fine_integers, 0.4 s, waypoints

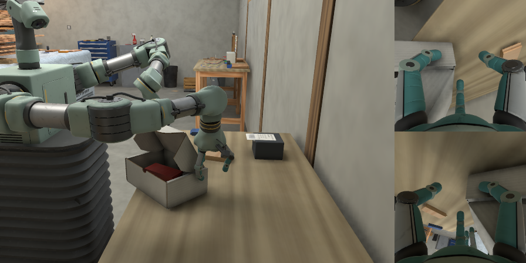R 608 -71 82, 0 28 -96, -100 -1 0, 80, tips 0 -48 147, 43 23 147, -41 24 147. L 451 79 83, 27 0 -96, 14 99 4, 80, tips 0 48 147, 43 -23 147, -41 -24 147. Base. Camera 637 -989 503, -7 95 -31, 100 8 1
60774,-7093,8231,-20838,20595,2971,8008,0,-4793,14682,4272,2270,14656,-4115,2437,14691,45104,7914,8255,2077,28599,349,8019,0,4784,14687,4327,-2290,14671,-4098,-2400,14661,0,0,0

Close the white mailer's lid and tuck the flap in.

60457,-6604,8188,-20861,20615,2989,8025,0,-4809,14682,4022,2570,14656,-3982,2438,14665,45629,7716,8236,2103,28524,323,7899,0,4799,14687,3925,-2590,14671,-4113,-2421,14664,4,-6,3
